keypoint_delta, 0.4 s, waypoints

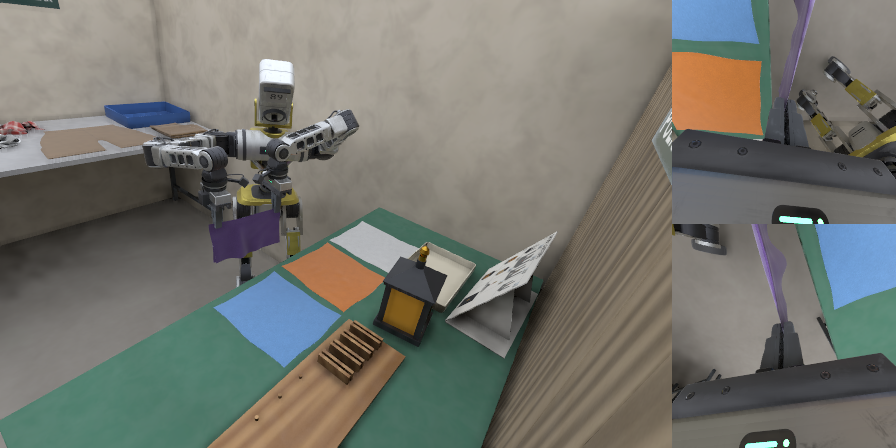R -298 560 892, 0 100 1, 64 0 -77, 2. L -138 559 1027, 0 100 0, -64 0 77, 3. Base. Camera 1596, 6 50 86, 99 -13 0

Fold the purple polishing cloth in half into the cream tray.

R500499500504500496498500503 L500500500497500504503500497 B486498629
